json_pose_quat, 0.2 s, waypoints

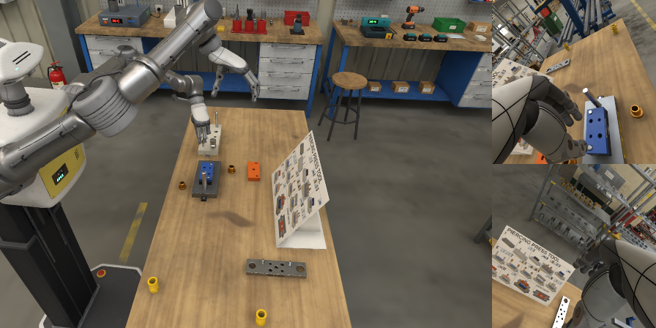R 660 131 572, 0 0 -100, 100 0 0, 104, tips 9 -10 133, 25 112 135, 7 113 135, -11 113 131. L 477 409 203, 1 -2 -100, -50 86 -2, 29, tips 15 -28 134, 26 -73 136, 7 -73 135, -11 -44 71. Base. Camera 768 -767 1031, -5 78 -63, 99 10 3
{"right": {"position": [0.660, 0.131, 0.572], "rotation": [0.001, -0.707, -0.707, 0.002], "gripper": 0.104, "thumb": [0.009, -0.010, 0.133], "index": [0.025, 0.112, 0.135], "middle": [0.007, 0.113, 0.135], "ring": [-0.011, 0.113, 0.131]}, "left": {"position": [0.477, 0.409, 0.203], "rotation": [0.003, -0.261, 0.965, -0.009], "gripper": 0.029, "thumb": [0.015, -0.028, 0.134], "index": [0.026, -0.073, 0.136], "middle": [0.007, -0.073, 0.135], "ring": [-0.011, -0.044, 0.071]}, "base": [0.000, 0.000, 0.000]}

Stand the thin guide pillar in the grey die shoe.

{"right": {"position": [0.659, 0.131, 0.573], "rotation": [0.000, -0.707, -0.707, 0.001]}, "left": {"position": [0.476, 0.409, 0.204], "index": [0.026, -0.074, 0.135]}, "base": [0.011, 0.022, 0.110]}
